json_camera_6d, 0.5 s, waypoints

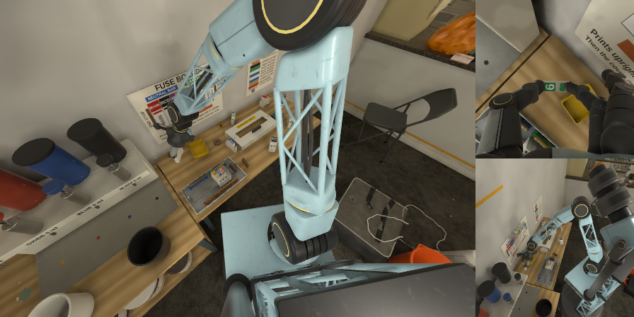R -304 -47 786, -40 44 81, 14 -84 52, 37, tips 0 -30 175, 30 95 176, 0 30 178, -30 99 175. Camera 757, 0 -55 -83
{"arm": {"position": [-0.304, -0.047, 0.786], "rotation": [-0.905, -0.325, -0.275, 0.142, -0.840, 0.524], "gripper": 0.037, "thumb": [0.000, -0.030, 0.175], "index": [0.030, 0.095, 0.176], "middle": [0.000, 0.030, 0.178], "ring": [-0.030, 0.099, 0.175]}}

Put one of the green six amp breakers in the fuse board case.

{"arm": {"position": [-0.281, -0.031, 0.772], "rotation": [-0.804, 0.132, -0.579, -0.464, -0.749, 0.474], "gripper": 0.022, "thumb": [0.000, 0.006, 0.158], "index": [0.030, 0.095, 0.176], "middle": [0.000, -0.026, 0.145], "ring": [-0.030, 0.100, 0.174]}}
